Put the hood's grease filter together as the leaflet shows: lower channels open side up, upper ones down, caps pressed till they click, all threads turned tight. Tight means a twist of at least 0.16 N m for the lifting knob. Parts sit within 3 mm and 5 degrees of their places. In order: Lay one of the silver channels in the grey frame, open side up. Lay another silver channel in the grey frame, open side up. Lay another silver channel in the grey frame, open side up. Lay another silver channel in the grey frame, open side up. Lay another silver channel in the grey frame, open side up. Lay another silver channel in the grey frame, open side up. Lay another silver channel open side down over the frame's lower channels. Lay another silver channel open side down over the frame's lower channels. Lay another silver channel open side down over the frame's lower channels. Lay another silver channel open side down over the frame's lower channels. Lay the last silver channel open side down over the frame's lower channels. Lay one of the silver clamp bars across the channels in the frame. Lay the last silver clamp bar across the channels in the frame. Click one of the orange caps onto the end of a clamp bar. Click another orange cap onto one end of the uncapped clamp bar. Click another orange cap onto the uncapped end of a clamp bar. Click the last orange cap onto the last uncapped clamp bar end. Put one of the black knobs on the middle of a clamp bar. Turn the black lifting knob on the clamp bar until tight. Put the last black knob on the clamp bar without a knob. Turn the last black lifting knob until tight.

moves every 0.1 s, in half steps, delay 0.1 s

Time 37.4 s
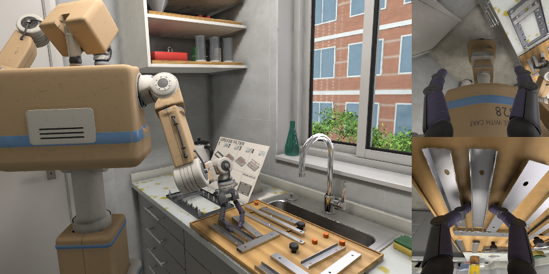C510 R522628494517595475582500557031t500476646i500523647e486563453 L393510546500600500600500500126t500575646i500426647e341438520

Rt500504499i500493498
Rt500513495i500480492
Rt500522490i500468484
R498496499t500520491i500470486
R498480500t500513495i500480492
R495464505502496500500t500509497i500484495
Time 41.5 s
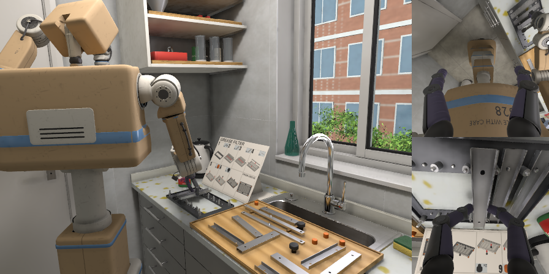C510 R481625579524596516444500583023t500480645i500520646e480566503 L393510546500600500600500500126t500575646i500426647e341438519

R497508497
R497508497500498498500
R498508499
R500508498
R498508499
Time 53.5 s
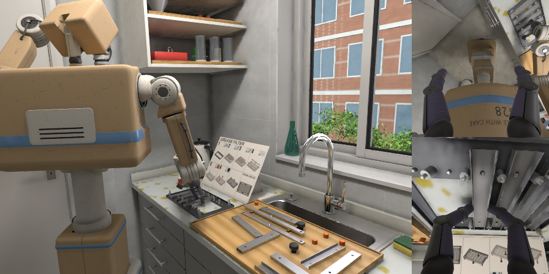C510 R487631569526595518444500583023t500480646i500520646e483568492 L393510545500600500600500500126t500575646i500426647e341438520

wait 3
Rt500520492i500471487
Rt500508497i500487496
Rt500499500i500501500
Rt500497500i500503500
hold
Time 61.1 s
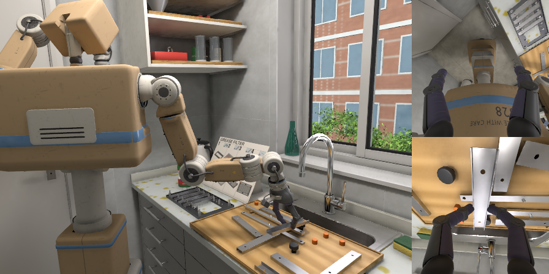C510 R566618479526596508449507586023t500480645i500520646e485568485 L393510546500600500600500500126t500575646i500426647e341438520

R433496592498500500500
R431496592498500500500
R428498589
R429498584500498502500
R428498585
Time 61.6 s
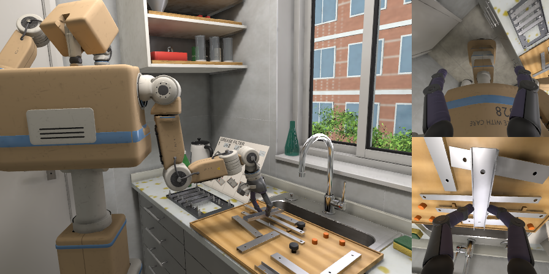C510 R549617503525597505449509586023t500480645i500520646e471571479 L393510546500600500600500500126t500575646i500426647e341438520

R425498583
R423498582504500501500
R418500581e527496473
R420500578504498501500e538494485
R416500577504496499500e542494496
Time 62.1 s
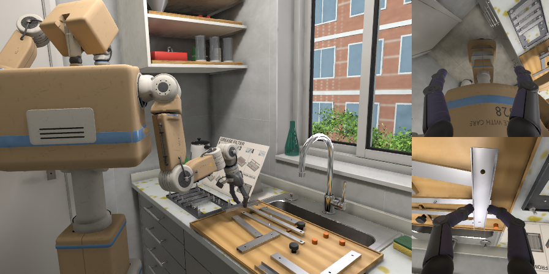C510 R530617525525597506449508586023t500480645i500520646e473570469 L393510546500600500600500500126t500575646i500426647e341438520

R417500577506496501500e540496513
R417500575506498501500e537496526
R415500576506498501500
R415500576506496501500
R420504572509496502500
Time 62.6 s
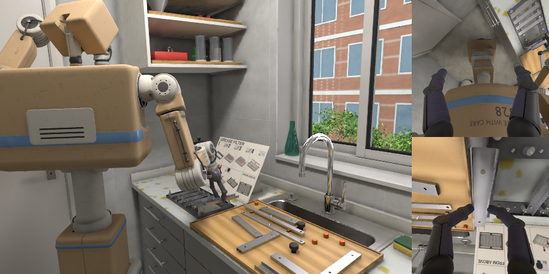C510 R509618545526596510447506585023t500480645i500520646e485568472 L393510546500600500600500500126t500575646i500426647e341438520

R431508564509496502500
R447516547507496503500
R470524528
R486522511
R494510501
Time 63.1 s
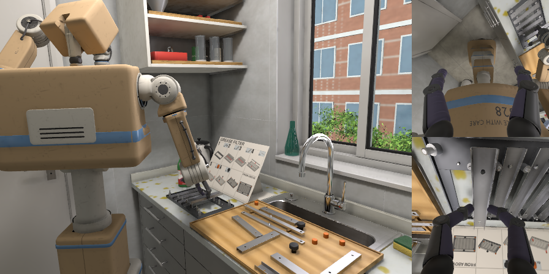C510 R494622560525596515445501583023t500480645i500520646e486568483 L393510546500600500600500500126t500575646i500426647e341438520

hold
hold
hold
R500498498
R501504498501498498500
R501508496503498497500
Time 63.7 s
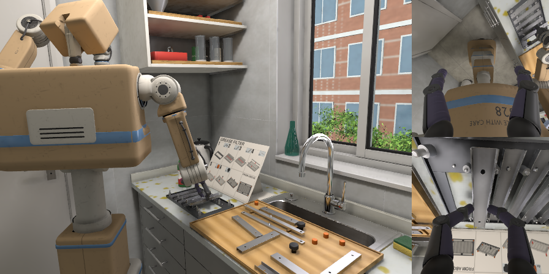C510 R494624560525596516444501583023t500480645i500520646e485568483 L393510546500600500600500500126t500575646i500426647e341438520

R499508496
R499508496
R498508499
R498508499
R498508499
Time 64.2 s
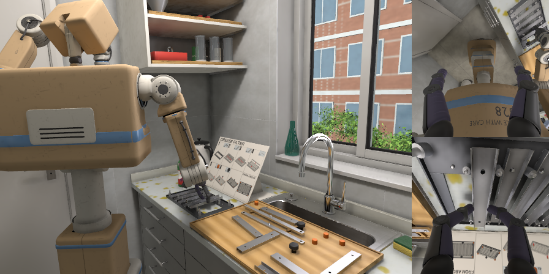C510 R494627560526595517444500583023t500480645i500520646e486568482 L393510546500600500600500500126t500575646i500426647e341438520

R498508499
R500508498
R498508499
R498508499
R498506499
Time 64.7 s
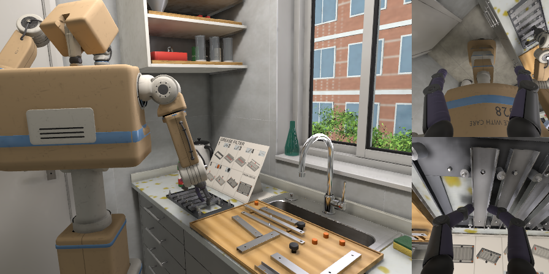C510 R494630560526595517444500583023t500480645i500520646e485568482 L393510546500600500600500500126t500575646i500426647e341438520

hold
R498496499
hold
hold
R500496498
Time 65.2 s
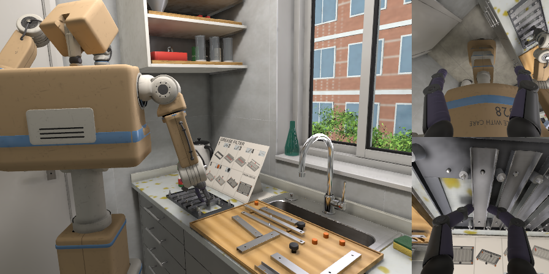C510 R494631560525595518444500583023t500480645i500520645e485568482 L393510546500600500600500500126t500575646i500426647e341438520

hold
hold
Rt500513495i500480492
Rt500501500i500498500
Rt500498500i500502500
hold
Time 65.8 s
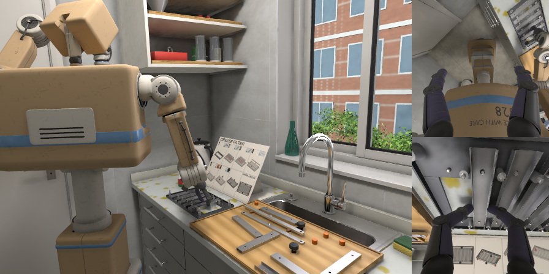C510 R494631560525595517444500583026t500478646i500521646e485568482 L393510546500600500600500500126t500575646i500426647e341438520

hold
hold
R498490499
R497472497
R505454485498506499500
R518444463498516499500t500499500i500501500
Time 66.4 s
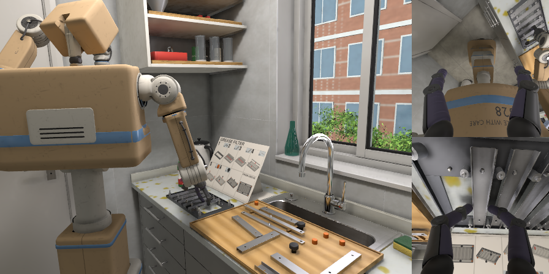C510 R494629560525595518444500583028t500478645i500522646e485568482 L393510546500600500600500500126t500575646i500426647e341438520

R531450439496526501500i500502501
R542468416494532501500t500498501
R550484400494536501500
R553494395494536499500
R552496397494536499500
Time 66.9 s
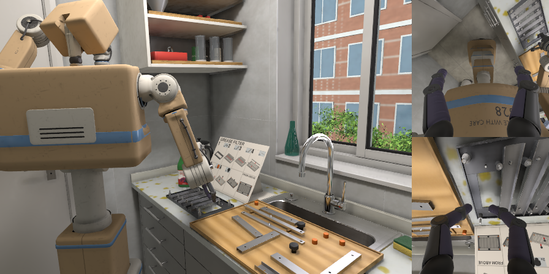C510 R503619543528596509463502593031t500476646i500524646e490566471 L393510546500600500600500500126t500575646i500426647e341438520

R554498397494536499500
R554498399492536502500
R554496397492536502500
R554496397492536500500
R554498399492534500500
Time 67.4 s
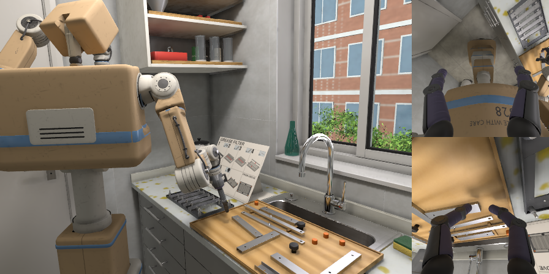C510 R517619517526596495494507600032t500476646i500524646e485564455 L393510546500600500600500500126t500575646i500426647e341438520

R556498398492534500500
R556498396492536500500
R554496397491536498500
R553496395491536498500
R551498395493536497500
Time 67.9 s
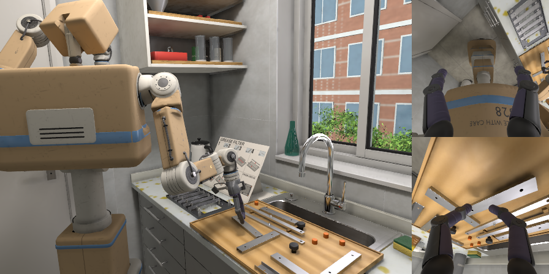C510 R531619491522596482524513596032t500476646i500524646e477563450 L393510546500600500600500500126t500575646i500426647e341438520

R548498390495536497500
R542498391497536497500
R538498390497534497500
R533500387499534494500
R526500383500534492500
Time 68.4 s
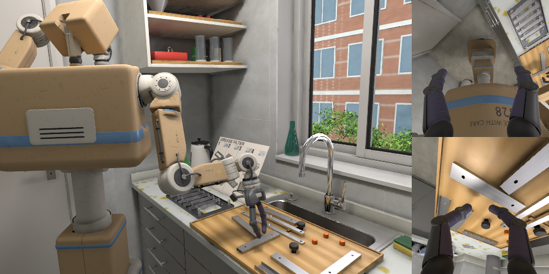C510 R543618464515595473552515584032t500476646i500524646e474565452 L393510546500600500600500500126t500575646i500426647e341438520

R519500380504534491500
R511500382506532490500
R505502384506530490500
R500506395506526490500
R495510411506522490500
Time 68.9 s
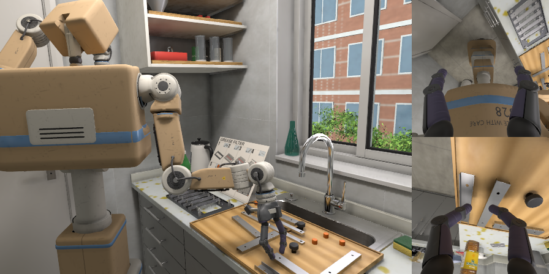C510 R548619435514595474575507566032t500476646i500524646e475568460 L393510546500600500600500500126t500575646i500426647e341438520

R494516438504516493500
R496516464501510496500
hold
R497502497498502499500
hold
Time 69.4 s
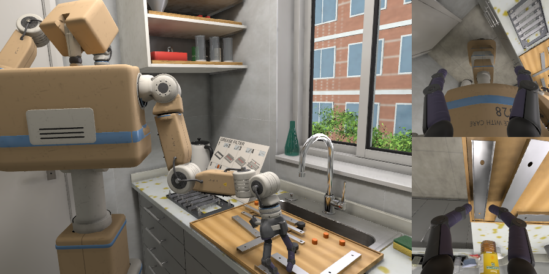C510 R548622421516596476583501556032t500476646i500524646e480568466 L393510545500600500600500500126t500575646i500426647e341438520

hold
R495504503
R492510510502500500500
R494514510
R497512503e508502515
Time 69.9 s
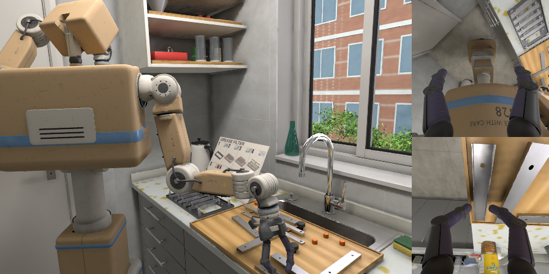C510 R547624422516596475583500556032t500476646i500524646e478569467 L393510545500600500600500500126t500575646i500426647e341438520

R498512499
R500510498
R502506500
R502502501
R502500501
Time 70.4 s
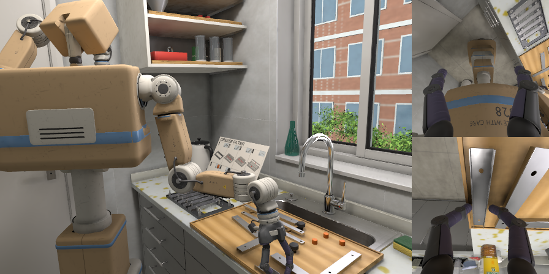C510 R547627422516596476583500556032t500476646i500524646e480569469 L393510546500600500600500500126t500575646i500426647e341438520

R502500501
R505502503
R505504503
R502504501
R500502500
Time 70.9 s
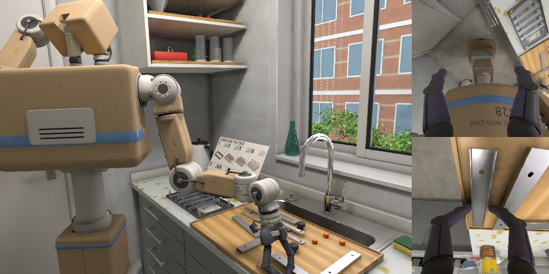C510 R548628423516596475583500556032t500475646i500524646e481569469 L393510546500600500600500500126t500575646i500426647e341438520

hold
hold
Rt500505500i500495500
hold
Rt500506500
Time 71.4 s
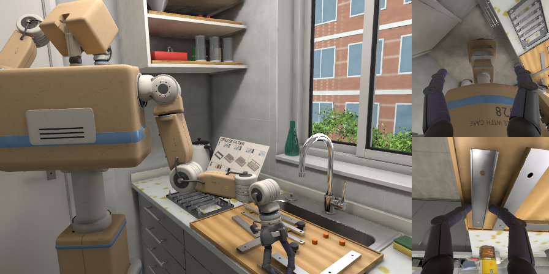C510 R549628423516596475583500556031t500476646i500523646e481569469 L393510546500600500600500500126t500575646i500426647e341438520

Rt500505498i500494498
Rt500514494i500480492
Rt500522490i500469485
R500494498t500520491i500470486
R498478500t500513495i500479492
R499462506500496500500t500509497i500484494
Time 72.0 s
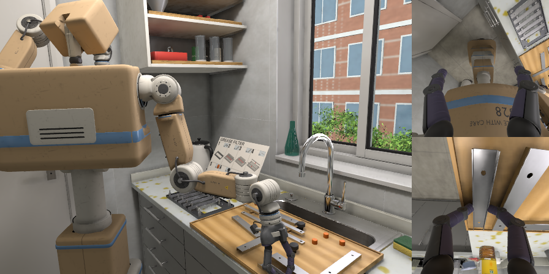C510 R549628424516596476583500556024t500480645i500520646e481569469 L393510546500600500600500500126t500575646i500426647e341438520

R502454533497488503500
R503454563495478505500t500511496i500482493
R499470591494472508500t500514495i500479492
R495486608494468510500t500517494i500475490
R490494613496466509500t500519492i500472487
